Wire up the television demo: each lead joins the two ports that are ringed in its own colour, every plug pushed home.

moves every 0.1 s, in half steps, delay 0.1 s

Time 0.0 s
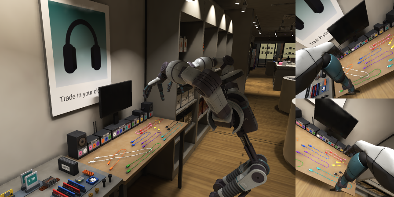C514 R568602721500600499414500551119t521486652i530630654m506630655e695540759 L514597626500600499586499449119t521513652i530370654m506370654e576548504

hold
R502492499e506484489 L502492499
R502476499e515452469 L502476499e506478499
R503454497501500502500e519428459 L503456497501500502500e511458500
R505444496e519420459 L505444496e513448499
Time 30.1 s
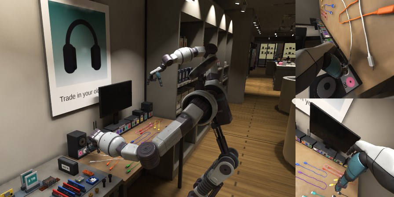C514 R518587724500600499414500551085t521486652i522629653m508555593e649512748 L389701610427564523453477415000t519456653i525430656m509444578e503653510

L496500498
L495500499
L499500505
L500500504
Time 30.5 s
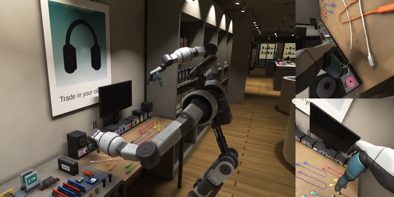C514 R518587724500600499414500551085t521486652i522629653m508555593e649512748 L388701610427564523453477415000t519456653i525430656m509444578e503653511

L497500499
L496500500
L499500505
L499500505
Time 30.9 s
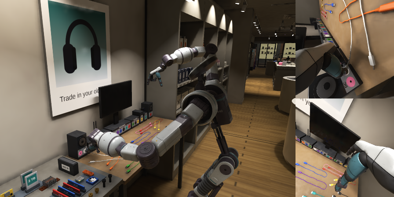C514 R518587724500600499414500551085t521486652i522629653m508555593e649512748 L388701610427564523453477415000t519456653i525429656m509444578e503654511

L494502501
L491502501t501489497i501513496m500500501
L492500502t502487496i502515494
L492500502t502485495i503517493
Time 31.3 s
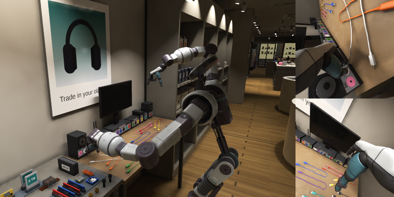C514 R518587724499600499414500551085t521486652i522629653m508555593e649512748 L387701610427564523453477415000t519456653i524430656m509444579e502654513

L492500502t502483495i503519493
L492500502t503481493i503520492
Lt503480493i503521492
hold
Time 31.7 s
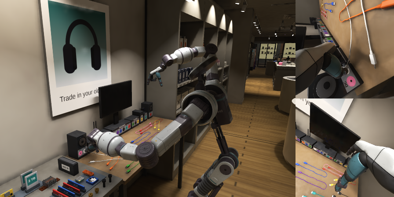C514 R518587724499600499414500551085t521486652i522629653m508555593e649512748 L387701611427564523453477415000t519455653i525430655m509444579e502654513

hold
hold
hold
hold
L497502502499498503500
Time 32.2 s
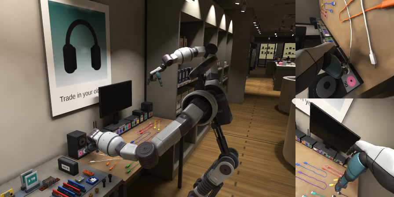C514 R518587724499600499414500551085t521486652i522629653m508555593e649512748 L387701611427564523453477415000t519455653i526430655m509444579e502654513

hold
L493500504
L490500503
L490502503
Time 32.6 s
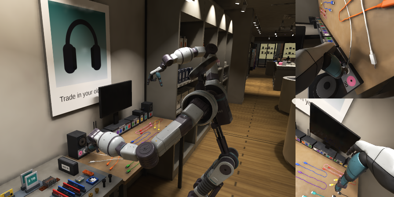C514 R518587724499600499414500551085t521486652i522629653m508555593e649512748 L386701611426563522454477414000t519455653i526430655m509444579e502654513

L498502501
hold
hold
hold
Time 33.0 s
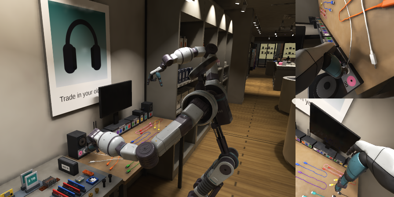C514 R518587724500600499414500551085t521486652i522629653m508555593e649512748 L386701611426563522454476414000t519455652i526430655m509444579e502654513

hold
hold
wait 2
L500500504
hold
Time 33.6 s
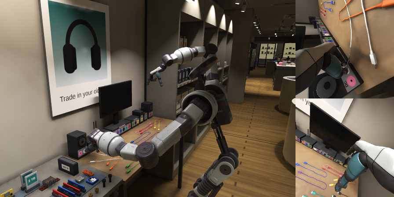C514 R518587724499600499414500551085t521486652i522629653m508555593e649512748 L386701611426563522454476414000t519455652i526430655m509444579e502654513

hold
hold
Lt504477492i503524490
L495502503502502499500t505472489i504530486
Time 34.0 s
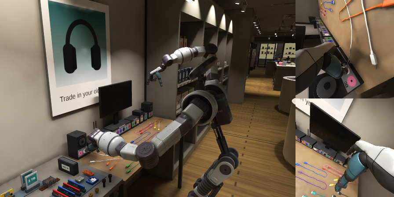C514 R518587724500600499414500551085t521486652i522629653m508555593e649512748 L387701611426563522454476414000t519455653i526430655m509444579e502654513

L491504505501502497500t505471489
L490506506
L484504509t507472489i503530486
L483504510
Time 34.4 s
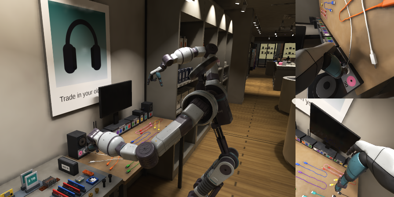C514 R518587723499600499414500551085t521486652i522629653m508555593e649512748 L386701611427564523454477414000t518455652i526431655m509444579e501655514

L479506512
L479506515
L497504502500500500500
L498504501
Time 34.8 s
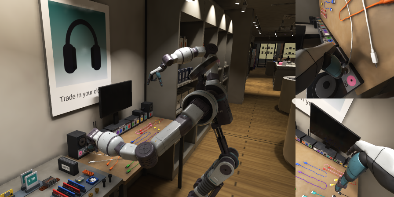C514 R518587723499600499414500551085t521486652i522629653m508555593e649512748 L385701611427564522454477414000t519455653i526431655m509444579e501655515

hold
L496502505
hold
hold
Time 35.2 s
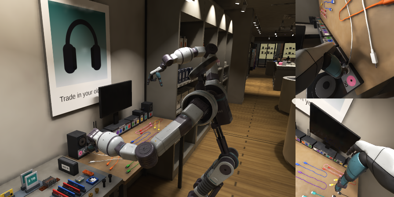C514 R518587724499600499414500551085t521486652i522629653m508555593e649512748 L385702611427564522454477414000t519455653i526431655m509444579e501655515

hold
L499502503
L503502501
hold
hold
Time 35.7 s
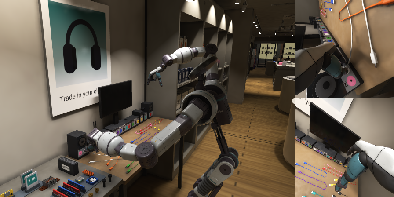C514 R518587724500600499414500551085t521486652i522629653m508555593e649512748 L385702611427564522454477414000t518455653i526431655m509444579e501655514

hold
hold
L503500501
hold
hold
hold
hold
hold
hold
Lt508470489
hold
hold
hold
hold
hold
hold
hold
hold
hold
hold
hold
hold
hold
Lt509470488
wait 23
Lt510470488
hold
hold
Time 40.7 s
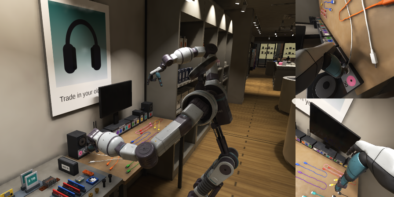C514 R518587724500600499414500551085t521486652i522629653m508555593e649512748 L386702611426564522454477414000t519455653i525431655m509444579e501655514

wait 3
Lt509471488i504529487
Lt505486496i502514495
Lt500501500i499500500
Li499500500
Lt500501500i500499500
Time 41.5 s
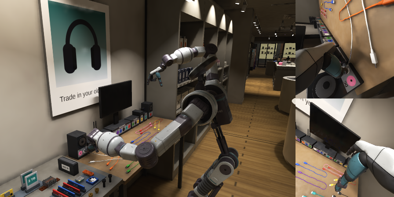C514 R518587724500600499414500551085t521486652i522629653m508555593e649512748 L386701611427564523454477414000t519456653i526430656m509444579e501655514

hold
Lt501500500i500499500
Lt501504499i499494499m500500501
Lt503508500i498491499m500501506
Lt504512499i498489499m500500507
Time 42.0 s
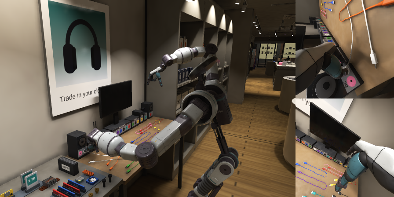C514 R518587724500600499414500551085t521486652i522629653m508555593e649512748 L386702611427564523454477414007t519461653i525424655m509444580e501655514

Lt502508500m499500507
Lt501503500i499496500m499500507
Lt500499501m500500503
Lm500500503
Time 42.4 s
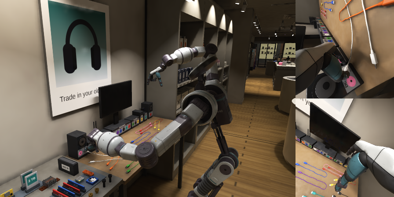C514 R518587724500600499414500551085t521486652i522629653m508555593e649512748 L386702611427564523454477414018t521469653i523417655m508445589e501655514

Lm500500502
L510488501502498499500m500501504
L525470504502492499500m500500502
L548460514503482498500m500500502
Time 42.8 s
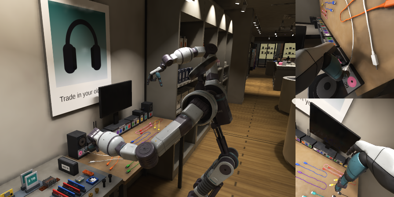C514 R517587724500600499414500551085t521486652i522629653m508555593e649512748 L388699612426564521456478413016t522468654i523417655m509446592e502653512

L570460529504470495500e522480462
L584468541507462491500e529516478
L586474547509458492500e534558503
L584486548509456492500e537592527
